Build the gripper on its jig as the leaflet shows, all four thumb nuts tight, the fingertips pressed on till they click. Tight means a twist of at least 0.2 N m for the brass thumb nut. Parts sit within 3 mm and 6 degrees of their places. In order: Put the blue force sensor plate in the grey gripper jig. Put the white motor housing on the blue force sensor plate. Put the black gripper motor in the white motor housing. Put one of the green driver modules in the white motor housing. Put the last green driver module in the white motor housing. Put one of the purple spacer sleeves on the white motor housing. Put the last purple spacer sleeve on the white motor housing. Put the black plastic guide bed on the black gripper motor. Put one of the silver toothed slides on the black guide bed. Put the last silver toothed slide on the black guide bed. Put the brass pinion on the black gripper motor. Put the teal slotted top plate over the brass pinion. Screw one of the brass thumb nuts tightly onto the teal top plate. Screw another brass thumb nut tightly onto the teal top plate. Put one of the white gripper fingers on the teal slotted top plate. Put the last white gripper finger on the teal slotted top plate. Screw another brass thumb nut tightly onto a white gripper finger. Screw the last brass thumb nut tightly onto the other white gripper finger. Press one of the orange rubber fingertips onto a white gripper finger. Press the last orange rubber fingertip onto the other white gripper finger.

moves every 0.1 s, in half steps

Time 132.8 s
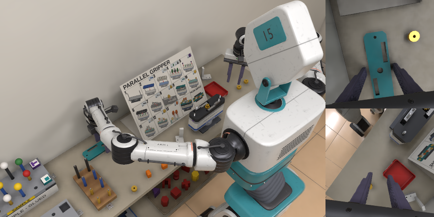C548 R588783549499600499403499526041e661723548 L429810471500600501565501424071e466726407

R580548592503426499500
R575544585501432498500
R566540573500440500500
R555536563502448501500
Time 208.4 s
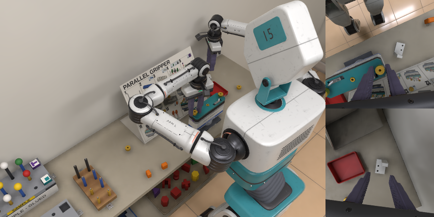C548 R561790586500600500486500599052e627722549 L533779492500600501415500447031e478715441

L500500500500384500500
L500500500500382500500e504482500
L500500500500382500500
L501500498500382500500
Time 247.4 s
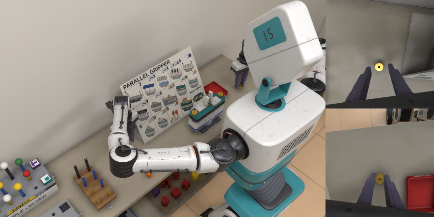C548 R599806563500600499411499455024e671730544 L458802466500600501556499583046e466721392

R482438475500484500500
R466422453500472500500
R450416431500458500500e463468514 Le500502500
R440416417500448500500e448464518 Le500492504
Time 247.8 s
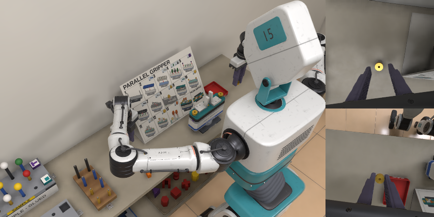C548 R591789551499600500425500434024e668725545 L458802466500600501556499583046e466721392

R437420408498444499500e433466519
R437424406498442499500e425464517
R434428407498444499500
R436436412498448499500
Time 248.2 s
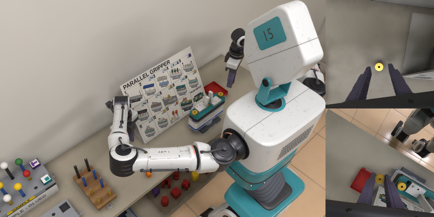C548 R577773531500600500459500409024e651717549 L458802466500600501556499583046e467720392

R441446419498452499500
R449458430499458502500
R455468440499466502500
R462480453497474501500e448478491
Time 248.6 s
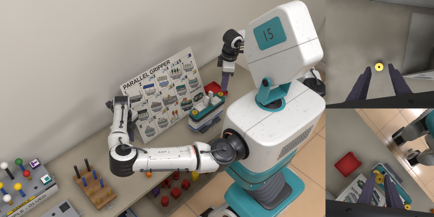C548 R566764516500600500488500401024e634712549 L458802466500600501556499583046e467720392

R470492466497482501500e461490493
R481504481499488502500e477500497
R492512494
R498512499
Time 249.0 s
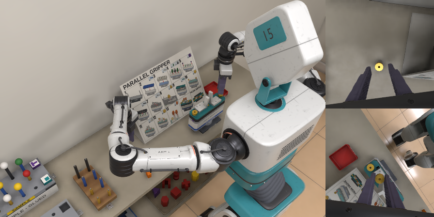C548 R562765513500600499495499400024e628710548 L458802466500600501556499583046e467720392

R500506500
R500502500
hold
hold
R500510500
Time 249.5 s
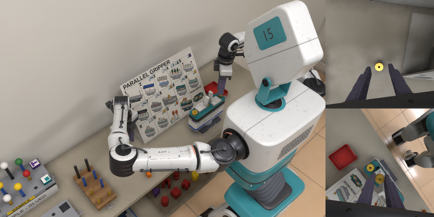C548 R562766513500600499495499400024e628711548 L458802466500600501556499583046e467720392

R503520499
R503530499
R501536498
R501532498
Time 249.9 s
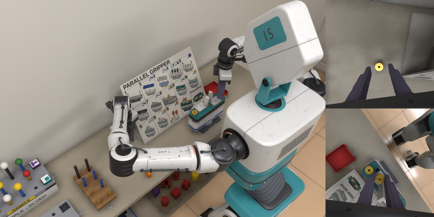C548 R563773512500600499495499400024e628714548 L458802466500600501556499583046e467720392

R500522500
R500514500
R500512500
hold
